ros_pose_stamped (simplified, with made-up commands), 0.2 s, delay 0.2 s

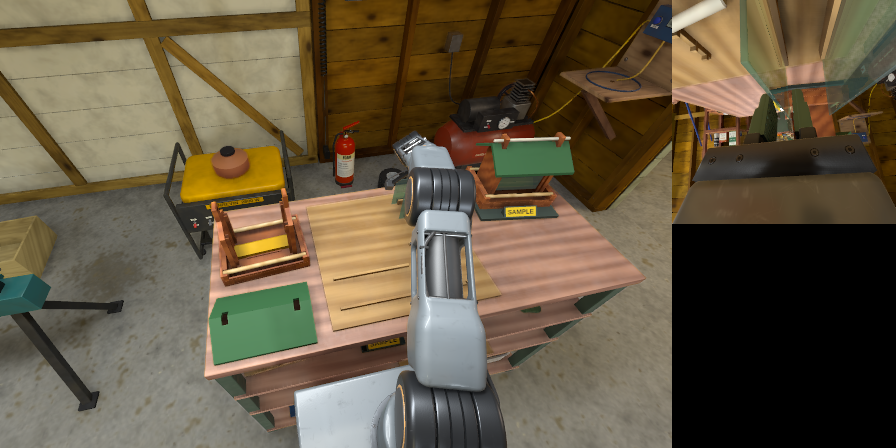R 640 -279 978, 0 -53 -85, 100 0 0, 22. Base. Head -12 48. Camera 17 150 1600, 65 -14 -74, -21 -98 0
pose: {position: {x: 0.6398, y: -0.2792, z: 0.9783}, orientation: {x: 0.680, y: 0.680, z: -0.193, w: 0.194}}
gripper: {position: 0.0217}
base: {forward: 0.0000, left: 0.0000, turn_left: 0.000}
head: {pan: -0.210, tilt: 0.838}

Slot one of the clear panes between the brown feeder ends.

pose: {position: {x: 0.6399, y: -0.2787, z: 0.9787}, orientation: {x: 0.680, y: 0.680, z: -0.193, w: 0.194}}
gripper: {position: 0.0000}
